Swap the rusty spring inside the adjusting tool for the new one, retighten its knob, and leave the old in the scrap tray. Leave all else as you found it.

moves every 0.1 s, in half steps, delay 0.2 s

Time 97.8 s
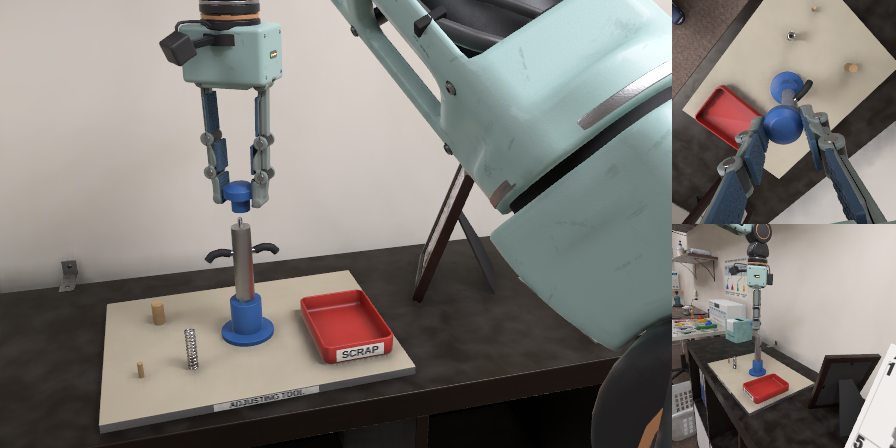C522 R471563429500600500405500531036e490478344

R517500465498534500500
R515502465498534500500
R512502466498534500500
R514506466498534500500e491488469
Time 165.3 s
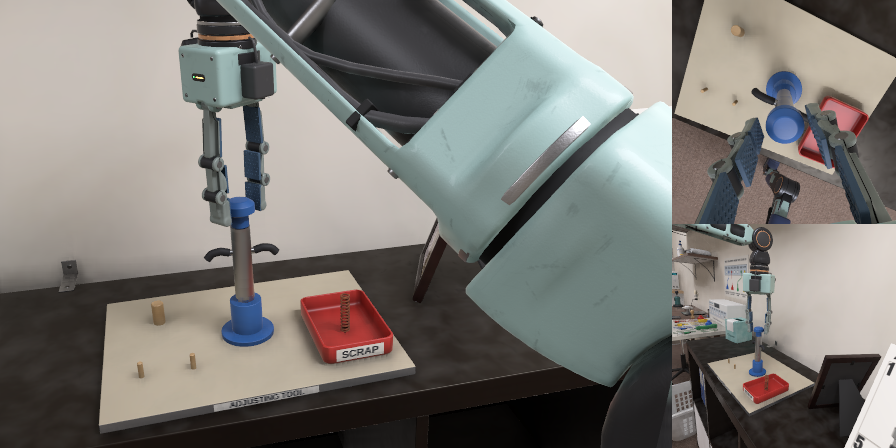C522 R469568432500600500547500588049e480490345

R500498500500392500500
R500500500500392500500
R500500500502390500500e512488501
R500500500502390500500
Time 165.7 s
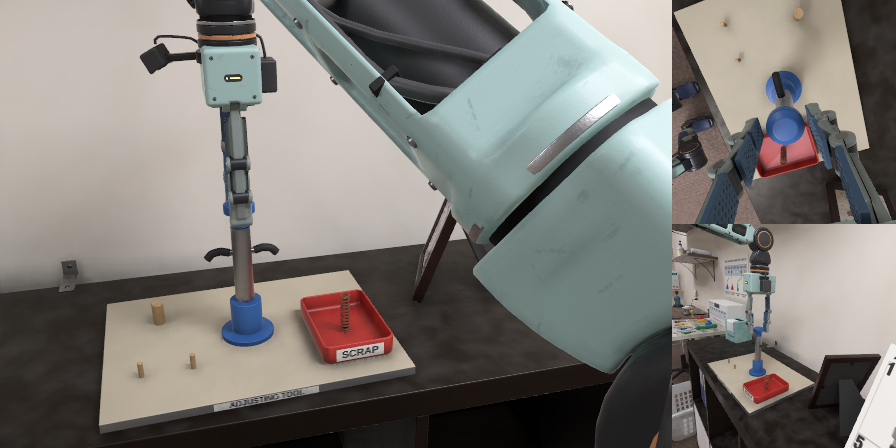C522 R469568432500600500466500594049e484487346

R500500500500392498500
R502500500500390498500
R500500500500414500500
R500500500500458500500
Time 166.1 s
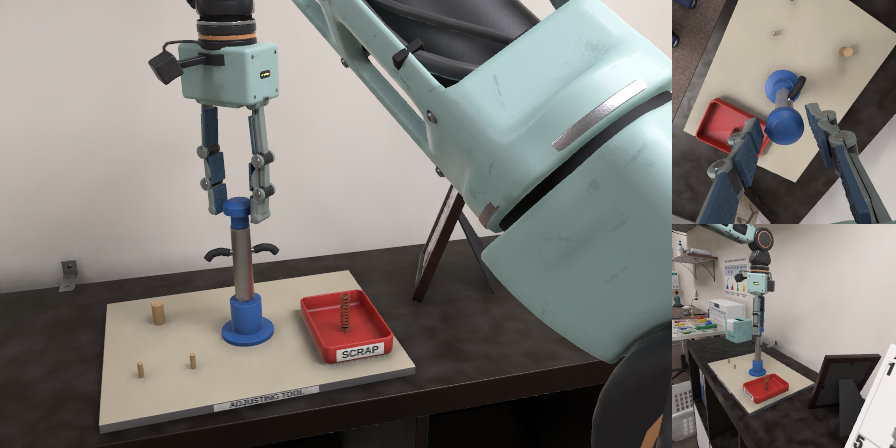C522 R469568432500600500408500538049e488484347

hold
hold
R500500500500502500481
hold
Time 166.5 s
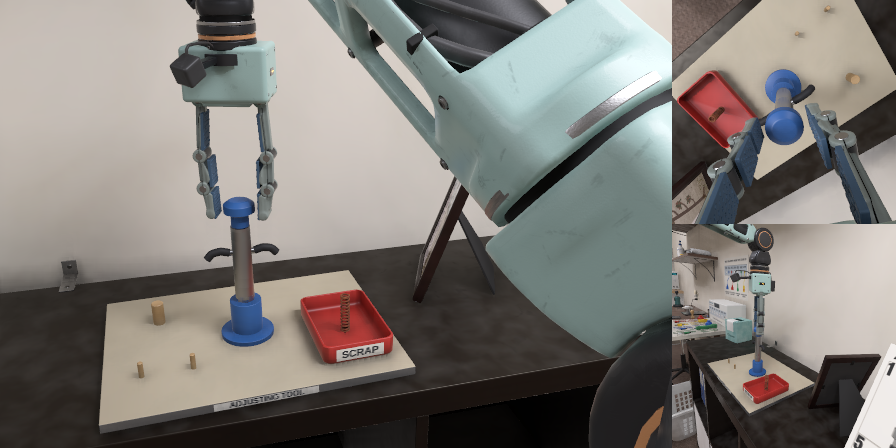C522 R469568432500600500401500510049e490483348

hold
hold
hold
hold
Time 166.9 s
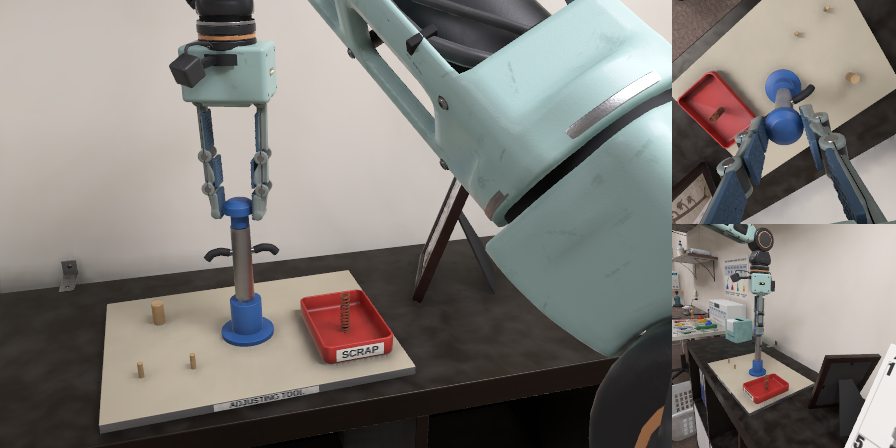C522 R469568432500600500401500511036e490483348

R500500500500506500493
R500500500500546500504
R500500500500588502500
R500500500500606502500
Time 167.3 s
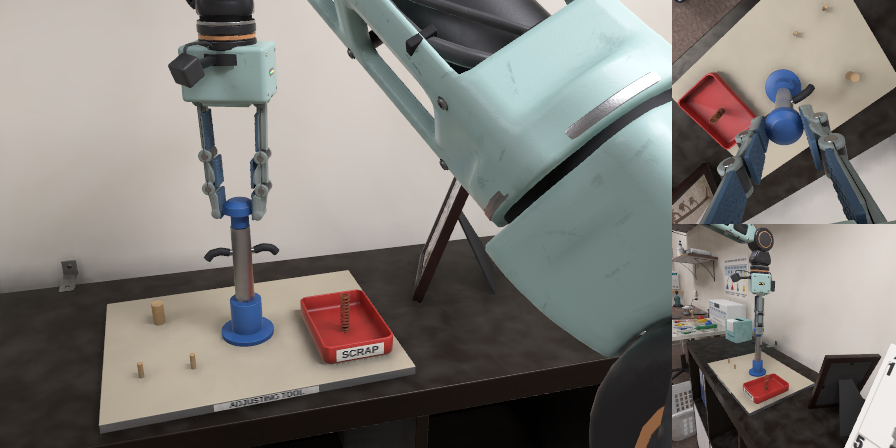C522 R469568432500600500401500517036e490483348

R500500500500610502500
R498498500500610500500
R498498500500608500500
R500498500500608502500
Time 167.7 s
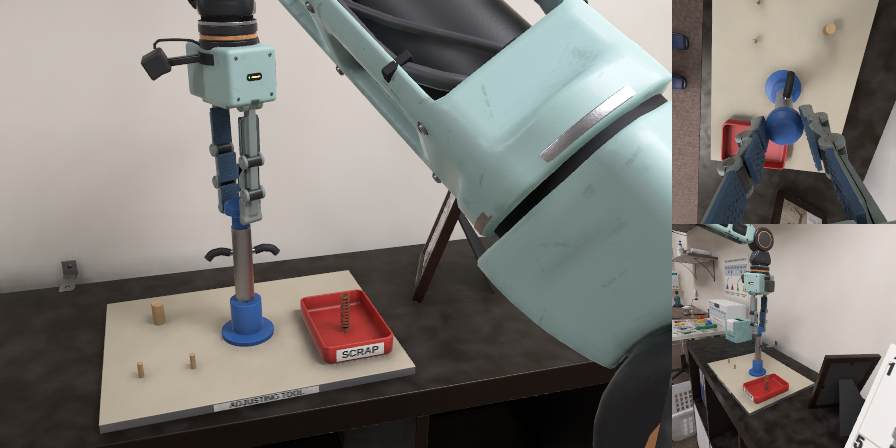C522 R469568432500600500444500583036e486485347

R500498500500610502500
R500498500500610500500
R500498500500610500500
R500498500500610502500
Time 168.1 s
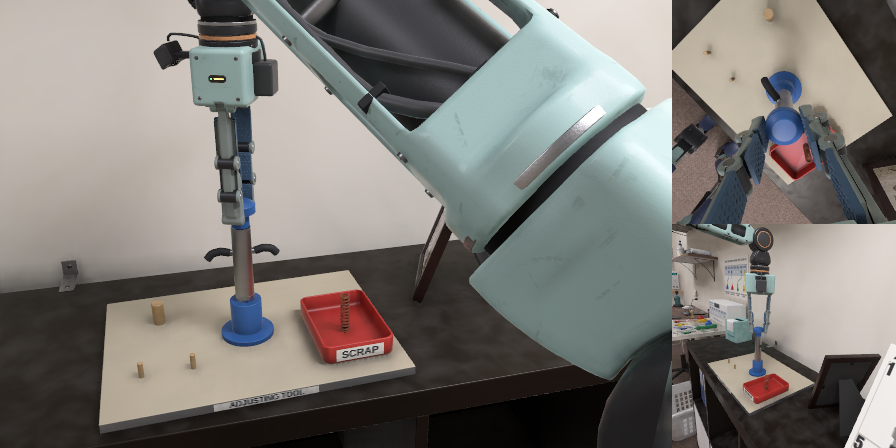C522 R469568432500600500523500597036e482488345

R500498500498608501500
R500498500498610501500
R498498500498610500500
R499498498500610502500e482520498
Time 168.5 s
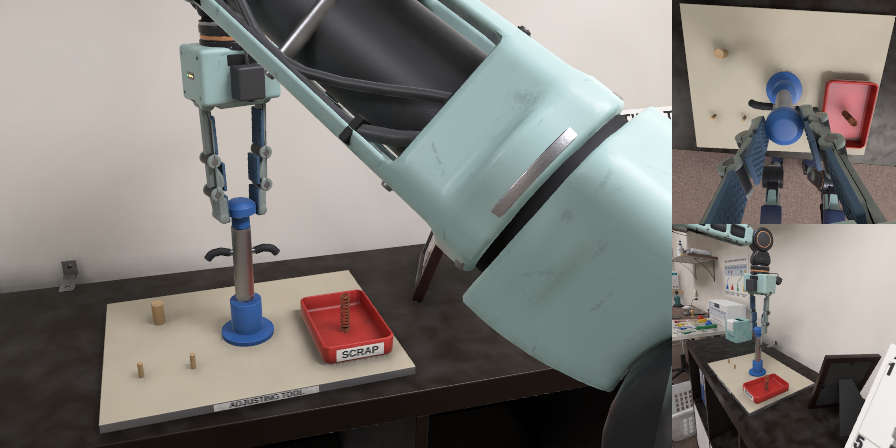C522 R469569432500600500588500548036e479491345

R499498498500608502500
R498498500500608502500
R498498501500610502500
R500498500499612504500
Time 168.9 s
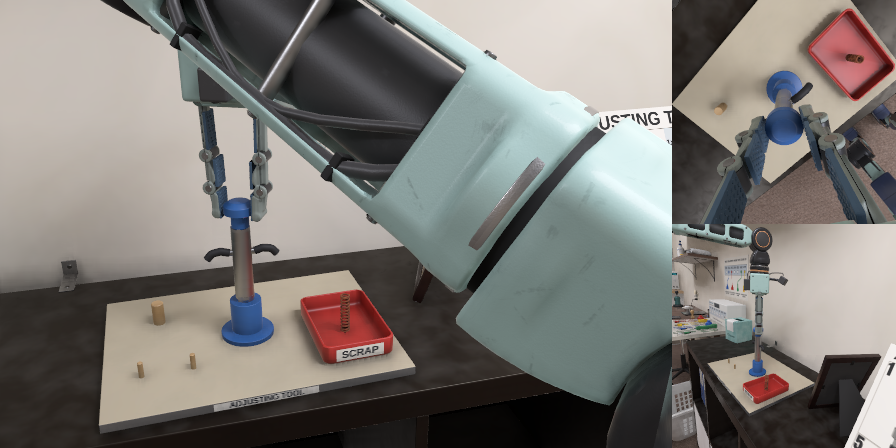C522 R469569432501600500595499468036e475496344

R500498500500610502500
R500498502500608502500
R500498502500610502500
R500498500501610502500
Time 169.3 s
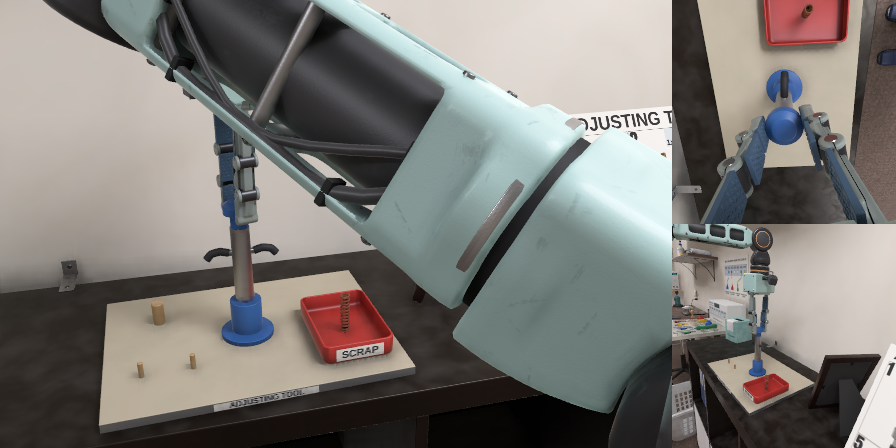C522 R469569432501600499539499408036e474499344

R500496500502610500500
R500496500500608500500
R500496500500610502500
R500496500500608502500
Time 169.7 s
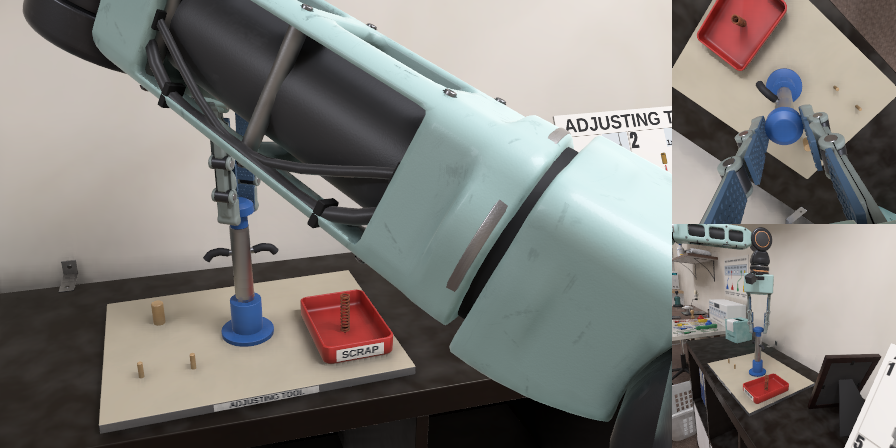C522 R469569432500600500458500409036e472502344

R500496500498604501500
R500496500498566501500e497516503
R500496500500528502513
R498496500500504502500
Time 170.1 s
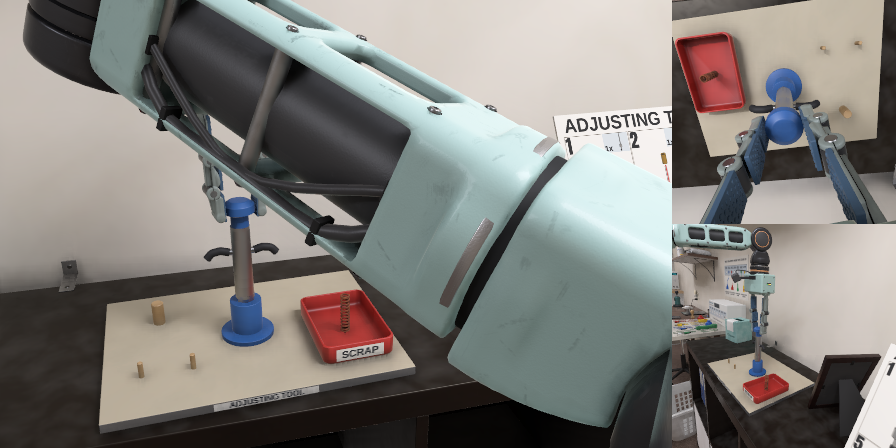C522 R469569432501600500407501465036e471505344

R500498500500488500500
R502504500500450500500
R502502499500412500500
R502500499500396500500
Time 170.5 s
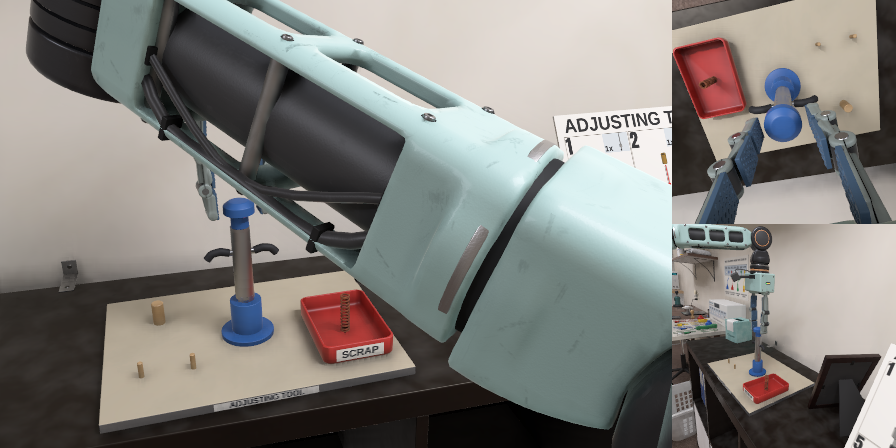C522 R469568432500600500408500462049e470506345

R500500500500394498500
R498502500502392499500
R500500500502394500500
R500498500500392500500
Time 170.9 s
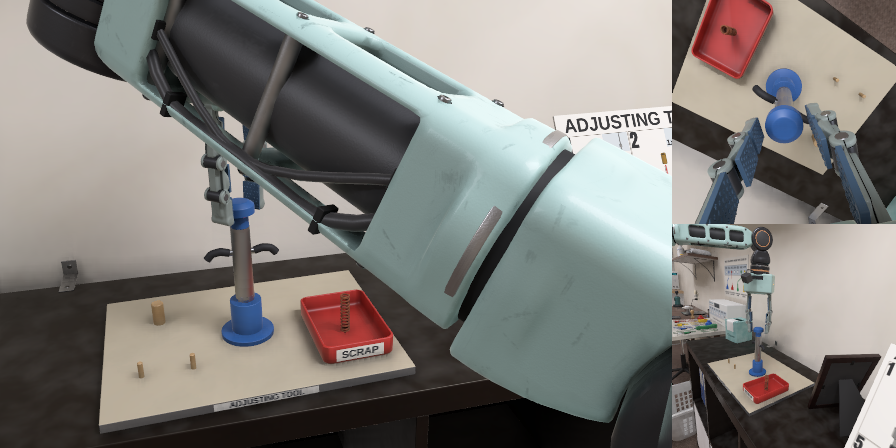C522 R469568432500600500461500408049e472503345

R500500500500394498500
R500500500502396499500
R500500500502394499500
R500500500500392500500
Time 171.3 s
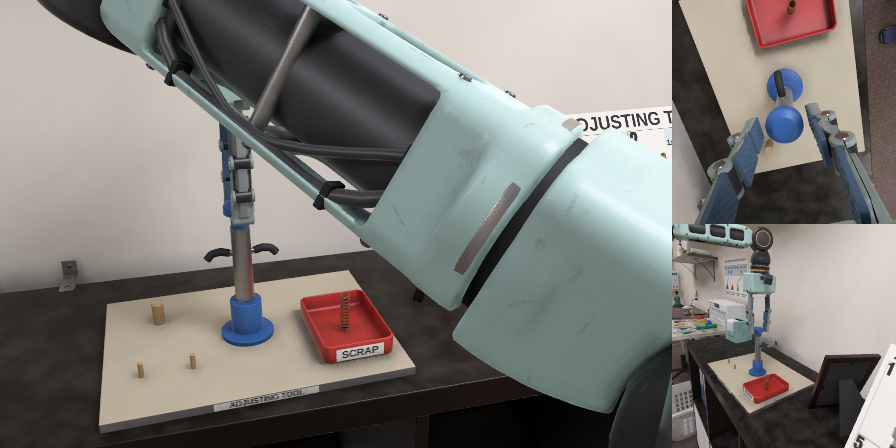C522 R469568432500600500539500408049e473500345

R500500500500394500500
R502500500502394499500
R500500498502396499500
R498500500500394500500e508490500
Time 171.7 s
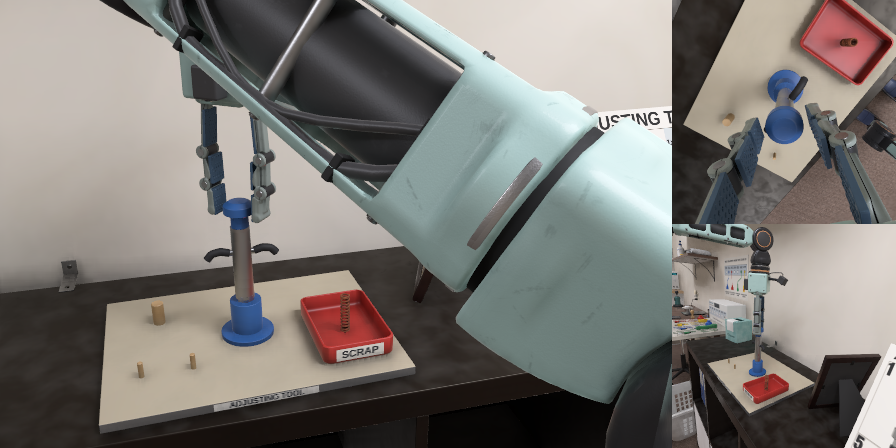C522 R469568432500600500594500466049e476496345

R500498500500394500500
R500500500500394500500
R500500500502394500500
R502500500502392500500
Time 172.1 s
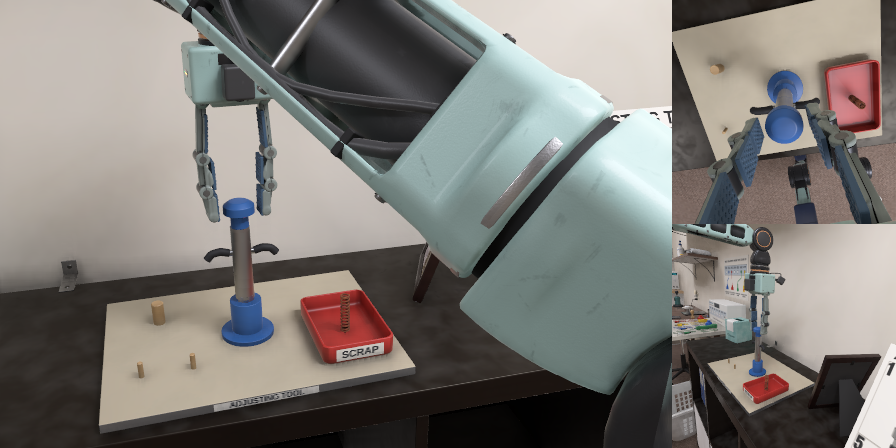C522 R469568432500600500589500545049e478493345

R500500498500394498500
R500500500502396499500
R500500500502392500500
R502498500500394500500
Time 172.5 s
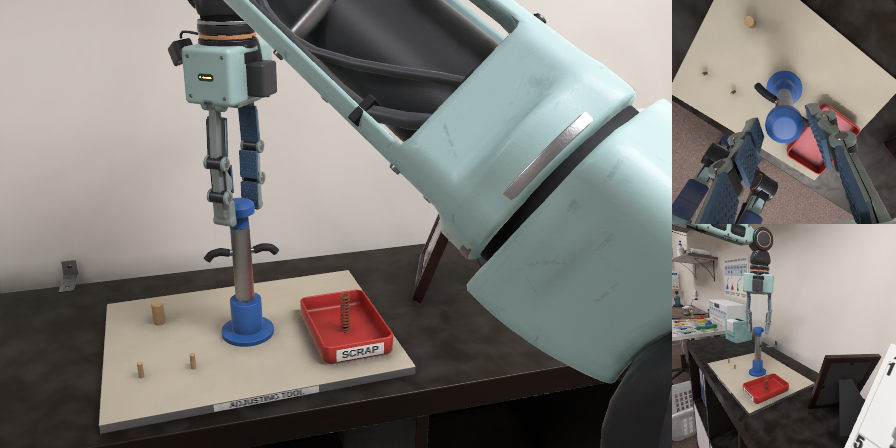C522 R469568432500600500529500596049e481489345

R500500500500394498500
R500500500500396500500
R498500500500392500500
R500500500502394500500
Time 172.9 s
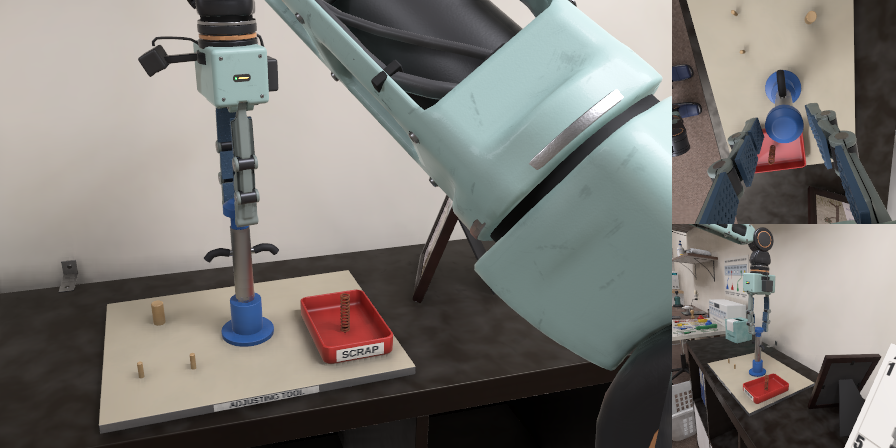C522 R469568432500600500450500587049e484486346

R500500500500400500500
R502500500500436500500
R500500500500476500481
R500500500500496500500
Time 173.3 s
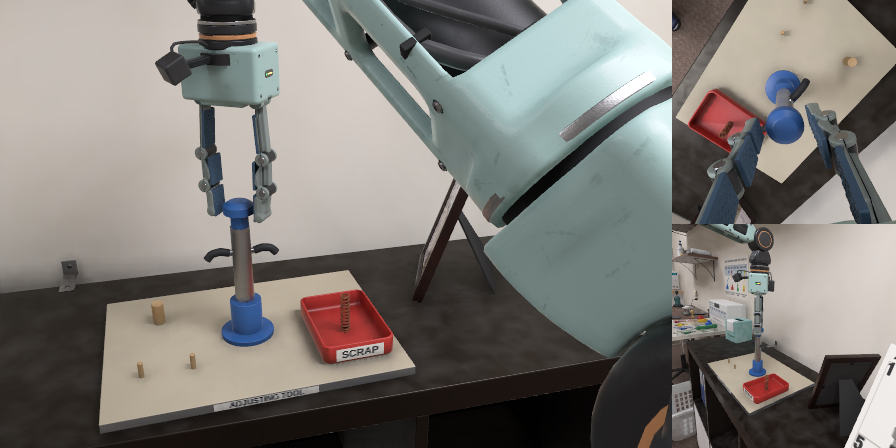C522 R469568432500600500404500529049e489483347

R500500500500512500500
R500500500500552500500
R500500500500590500500
R500500500500608500500e475518492
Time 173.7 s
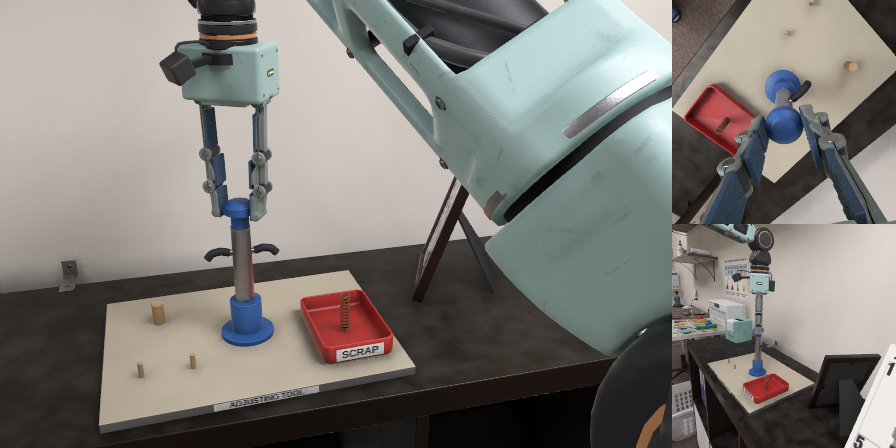C522 R469568432500600500405500532036e489483348

R500500500498612500493
R500500500498608500500
R500500500500608500504
R500500500500610500500
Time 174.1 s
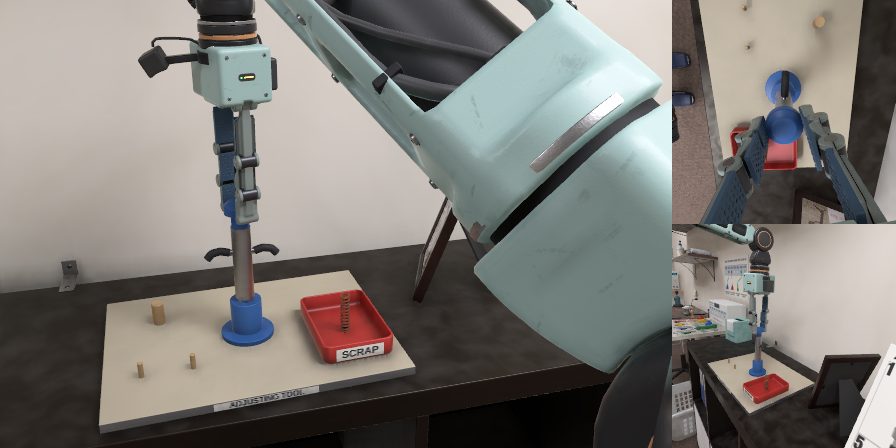C522 R469568432500600500458500591036e485486346

R500500500500608500500
R500500500500592500500
R500500500500570502500
R500500500500562502500
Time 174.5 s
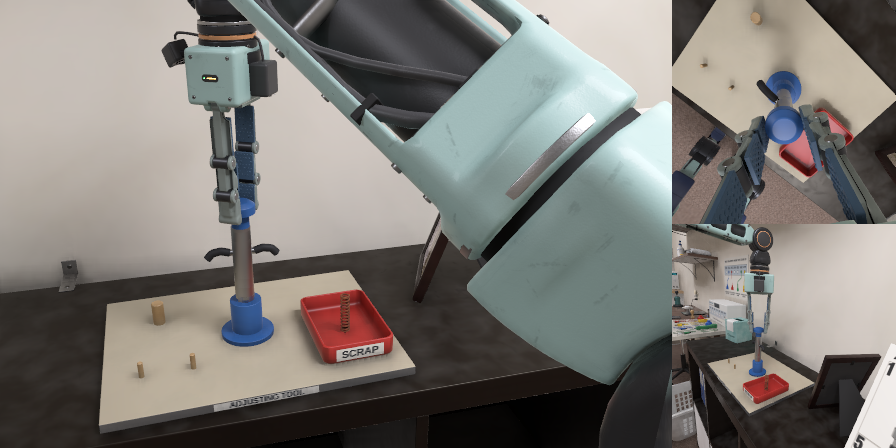C522 R469568432500600500537500593036e481489345

R500498500498562500500
R498498500498560500500
R498498500500558502500
R500498498500538502500
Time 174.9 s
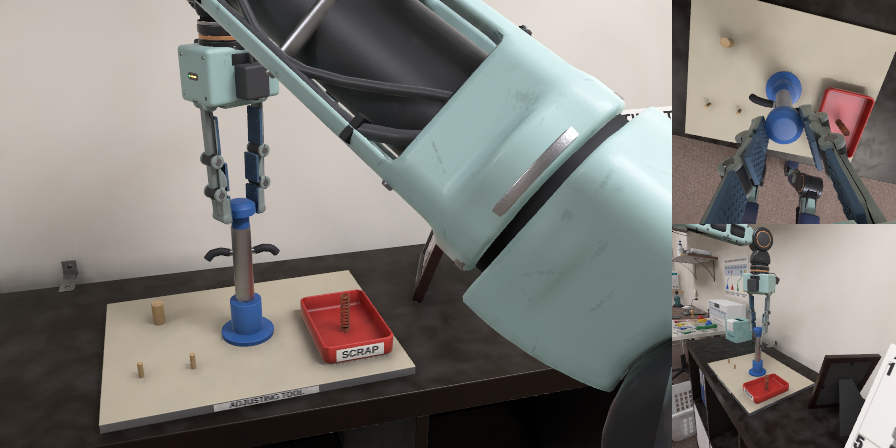C522 R469568432501600500575499566036e479491345

hold
hold
hold
hold
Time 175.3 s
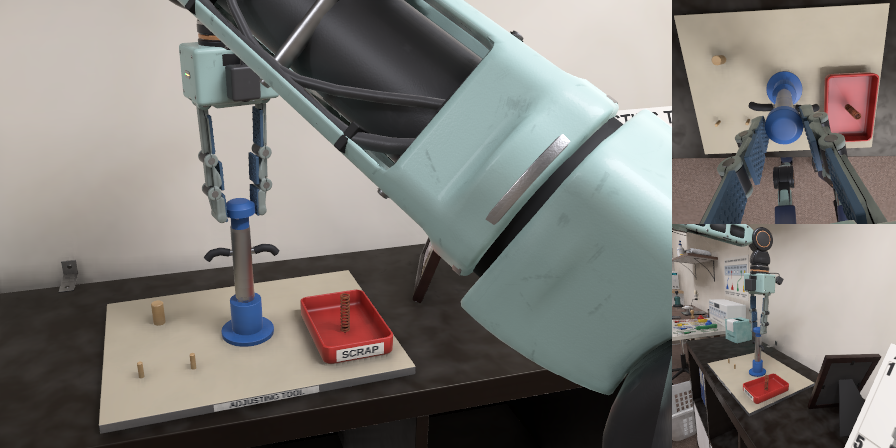C522 R469568432500600500588500548036e478492345

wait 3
R500498498500502500519
hold
R500498500
hold
hold
